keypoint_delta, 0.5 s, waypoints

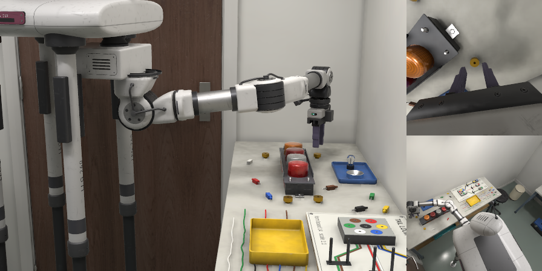R 386 474 1828, 0 100 -2, 48 1 88, 36. Base. Camera 1389, 0 24 97, 100 0 0

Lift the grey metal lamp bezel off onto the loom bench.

R462455432450501493549501510
